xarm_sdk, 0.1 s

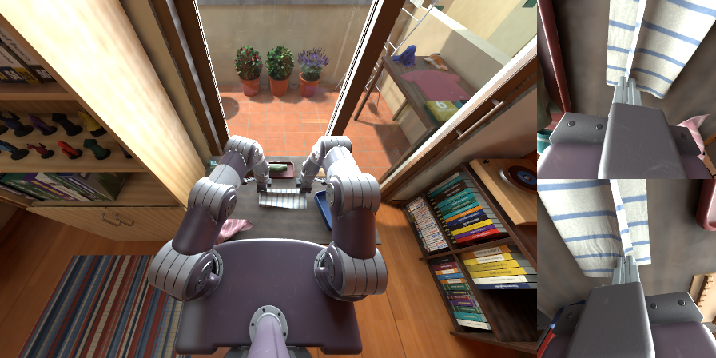R 477 -184 31, -1 1 -100, 100 0 -1, 2. L 480 32 30, 1 0 -100, -100 0 -1, 3. Base. Head 0 57. Camera 14 -1 895, 54 0 -84, 0 -100 0
right.set_servo_cartesian([477.4, -183.9, 30.5, -179.6, -0.4, 90.1])
right.set_gripper_position(16)
left.set_servo_cartesian([480.4, 31.8, 29.8, -179.6, 0.0, -90.1])
left.set_gripper_position(24)
base.move(0.0, 0.0, 0.0)
head.move(0.0, 57.4)

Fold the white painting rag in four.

right.set_servo_cartesian([479.3, -184.3, 25.5, -179.7, -0.2, 90.1])
right.set_gripper_position(29)
left.set_servo_cartesian([482.4, 32.5, 25.3, -179.5, 0.1, -90.1])
left.set_gripper_position(31)
base.move(0.0, -0.1, 0.0)
head.move(-0.1, 57.4)
